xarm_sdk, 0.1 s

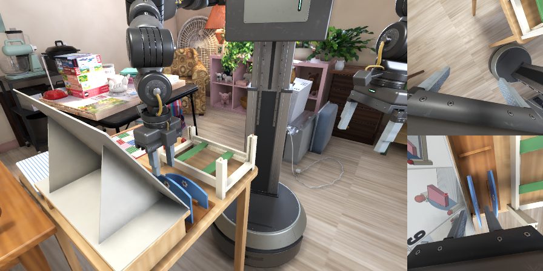R 630 -216 157, 0 0 -100, -94 35 0, 40. L 473 244 231, 8 -15 -99, -89 -45 0, 110. Base. Camera 1055 44 491, -84 -29 -46, -31 95 -3
right.set_servo_cartesian([629.9, -216.3, 157.3, 179.9, 0.1, -110.5])
right.set_gripper_position(306)
left.set_servo_cartesian([473.1, 243.7, 231.3, -180.0, -9.9, -63.5])
left.set_gripper_position(850)
base.move(0.0, 0.0, 0.0)

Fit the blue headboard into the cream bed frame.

right.set_servo_cartesian([630.1, -216.2, 140.1, 180.0, 0.1, -110.4])
right.set_gripper_position(198)
left.set_servo_cartesian([473.1, 244.2, 231.1, -180.0, -9.9, -63.5])
